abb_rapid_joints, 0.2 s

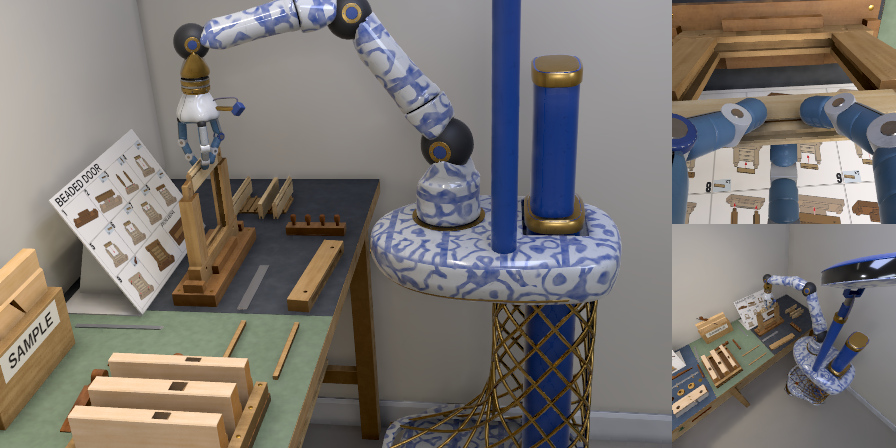R joints 13 31 36 74 -15 77 -37, 575 99 269, 4 6 -100, 53 85 8, 21, tips 0 -21 147, 19 9 147, -12 6 151. Torso joints 563. Base. Camera -49 1715 908, 19 -88 -43, -98 -17 -8
MoveAbsJ [13.2,30.8,35.6,73.8,-15.0,77.2,-37.3], vmax, fine, tool0;
g_MoveTo 20.7;
Set_thumb [0.0,-20.9,147.0];
Set_index [18.8,9.1,146.8];
Set_middle [-11.7,6.5,150.6];
Set_torso [562.8];
Set_base [0.0,0.0,0.0];

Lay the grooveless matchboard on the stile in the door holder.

MoveAbsJ [13.0,31.3,35.4,74.0,-15.3,76.5,-37.3], vmax, fine, tool0;
g_MoveTo 5.8;
Set_thumb [0.0,-20.2,146.2];
Set_index [17.6,9.8,146.5];
Set_middle [-4.5,2.3,147.4];
Set_base [0.0,-0.1,0.0];
